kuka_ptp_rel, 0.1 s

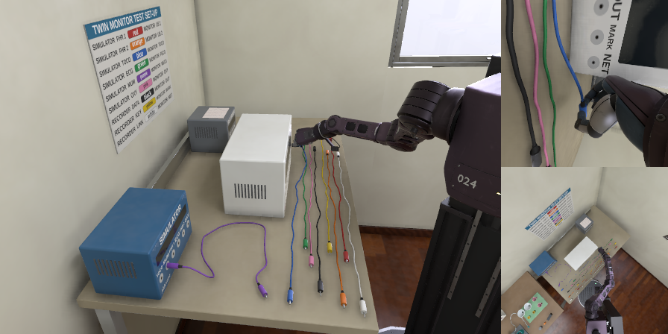R joints -51 23 82 65 84 -29 -98, -111 -725 47, -32 -69 -65, 91 -42 0, 3, tips 14 25 92, 16 46 92, 5 37 56, -8 34 50, -18 33 46. Torso joints 710. Base. Camera 782 174 666, -51 -71 -49, -80 60 -4

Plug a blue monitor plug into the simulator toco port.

PTP_REL {A1 0.22, A2 -3.08, A3 0.80, A4 5.84, A5 -4.98, A6 -1.56, A7 4.86}
GRIP(0.0)
SET_thumb({thumb_x 0.1, thumb_y 2.1, thumb_z -1.0})
SET_index({index_x 0.3, index_y -1.0, index_z -0.8})
SET_ring({ring_x 0.1, ring_y 0.9, ring_z -1.2})
SET_torso({t1 1.0})
